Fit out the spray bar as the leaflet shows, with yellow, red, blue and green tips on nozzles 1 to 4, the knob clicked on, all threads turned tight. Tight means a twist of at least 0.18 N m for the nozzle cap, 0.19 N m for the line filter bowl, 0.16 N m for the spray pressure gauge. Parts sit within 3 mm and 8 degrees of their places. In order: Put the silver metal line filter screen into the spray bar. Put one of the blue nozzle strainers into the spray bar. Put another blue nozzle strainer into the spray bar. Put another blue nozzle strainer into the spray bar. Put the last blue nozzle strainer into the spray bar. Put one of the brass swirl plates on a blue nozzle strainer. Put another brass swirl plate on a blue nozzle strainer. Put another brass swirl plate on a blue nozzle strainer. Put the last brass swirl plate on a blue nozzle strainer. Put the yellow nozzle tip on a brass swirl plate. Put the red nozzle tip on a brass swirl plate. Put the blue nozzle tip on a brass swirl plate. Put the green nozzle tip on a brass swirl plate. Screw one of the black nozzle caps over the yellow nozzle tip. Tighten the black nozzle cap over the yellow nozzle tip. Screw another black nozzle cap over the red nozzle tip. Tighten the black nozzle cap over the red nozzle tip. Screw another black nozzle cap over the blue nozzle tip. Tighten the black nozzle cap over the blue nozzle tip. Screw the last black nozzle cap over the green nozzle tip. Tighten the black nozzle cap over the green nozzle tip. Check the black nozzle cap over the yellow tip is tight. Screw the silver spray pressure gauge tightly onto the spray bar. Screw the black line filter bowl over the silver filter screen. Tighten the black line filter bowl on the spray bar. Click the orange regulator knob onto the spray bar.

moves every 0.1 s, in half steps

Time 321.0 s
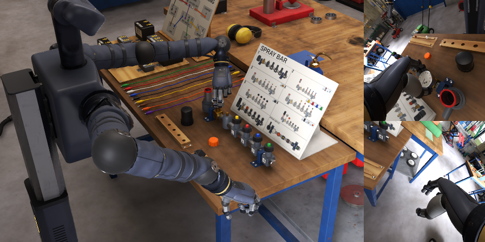C533 R526747513500600501596500528048t515515625i524578625m506578626r490540566l479539559e454651462 L521753676500600499509501600044t515484624i524425625m506424625r490458557l478458551e450703689

L498500499502476501500t499501500i500498500m500497500l500501501
L497500501503428499500i500497500
L497500503501400498500i500498500m500499500e401540578
L497500503500392500500
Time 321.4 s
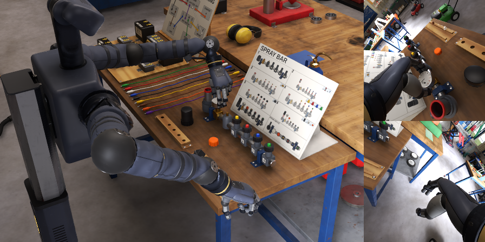C533 R525747513500600501596499528048t515515625i524578625m506578626r490540566l479539559e454651462 L521753677500600501457499590048t514485624i524422625m506422625r490458557l478459552e438708698

L500500500500394500500t501500500
L501500498501398498500i500501500
L501500498499404497500e447524520
L500500500499406497500e465534503
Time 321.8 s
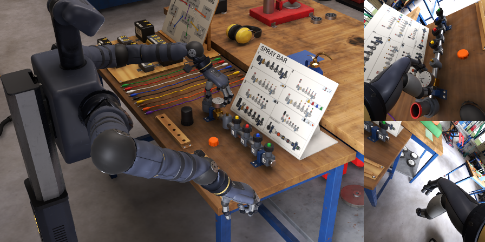C533 R525747512500600501596499528048t515515625i524578625m506578626r490540566l479539559e454651462 L521753676499600500407499538048t515485624i524422625m506422625r490458557l478459552e424712706

L500500500501406498500
L500498500501402498500
L500500500501398498500
L500500500502394501500m500501500
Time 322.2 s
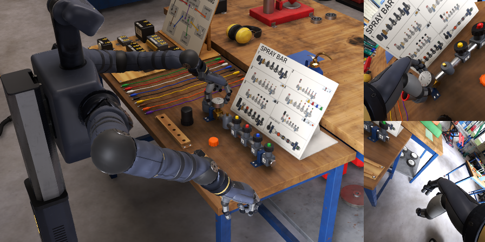C533 R525747512500600501596499528048t515515625i524578625m506578626r490540566l479539559e454651462 L521753676500600499403500475048t515485624i524422625m506422625r490458557l478459552e424718703

L500500500502390501500
L501498498502414501500t500495500m501500500r500501509l501502507
hold
L500500500502494501500t501500500
